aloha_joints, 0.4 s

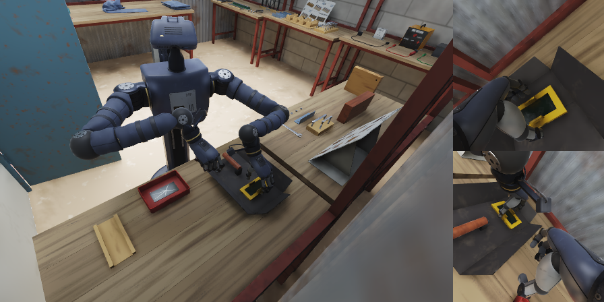R joints 93 34 -78 118 69 -78 53, 480 -23 124, 0 0 -100, 84 54 0, 37, tips 15 11 113, 16 83 114, 6 43 74, -10 40 66, -21 39 59. L joints 72 38 -69 109 43 -95 74, 573 151 39, 0 0 -100, -97 -23 0, 74, tips 15 -2 125, 21 -91 126, 5 -92 125, -12 -90 122, -28 -91 108. Torso joints 581. Base. Camera 1007 -265 771, -62 37 -69, 44 89 8
[1.264, 0.662, -1.209, 1.899, 0.751, -1.655, 1.297, 0.77, 0.015, -0.002, 0.125, 0.021, -0.091, 0.126, 0.005, -0.092, 0.125, -0.012, -0.090, 0.122, -0.028, -0.091, 0.108, 1.620, 0.595, -1.365, 2.059, 1.213, -1.354, 0.919, 0.39, 0.015, 0.011, 0.113, 0.016, 0.083, 0.114, 0.006, 0.043, 0.074, -0.010, 0.040, 0.066, -0.021, 0.039, 0.059, 0.581, 0.000, 0.000, 0.000]

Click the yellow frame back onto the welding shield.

[1.360, 0.693, -1.153, 1.920, 0.861, -1.729, 1.255, 0.76, 0.015, -0.003, 0.125, 0.021, -0.091, 0.126, 0.005, -0.092, 0.125, -0.012, -0.090, 0.122, -0.027, -0.092, 0.108, 1.621, 0.594, -1.364, 2.058, 1.214, -1.355, 0.919, 0.39, 0.015, 0.011, 0.113, 0.016, 0.083, 0.114, 0.006, 0.044, 0.074, -0.010, 0.040, 0.066, -0.021, 0.039, 0.059, 0.580, 0.000, 0.000, 0.000]
